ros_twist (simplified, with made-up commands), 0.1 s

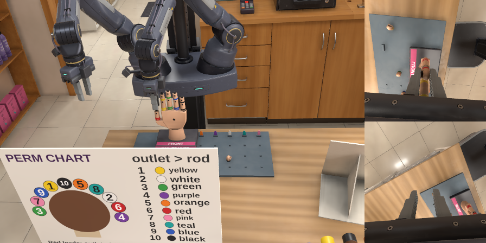R 472 -331 1092, 0 0 -100, -87 49 0, 29. L 403 -104 984, 0 0 -100, -99 11 0, 16. Camera 1580 64 1737, -81 -5 -58, 0 100 -9

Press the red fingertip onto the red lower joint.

right_twist: {linear: {x: 0.000, y: 0.000, z: 0.000}, angular: {x: 0.00, y: 0.00, z: 0.00}}
right_gripper: {position: 0.029}
left_twist: {linear: {x: -0.001, y: 0.003, z: -0.045}, angular: {x: 0.00, y: 0.00, z: 0.00}}
left_gripper: {position: 0.000}
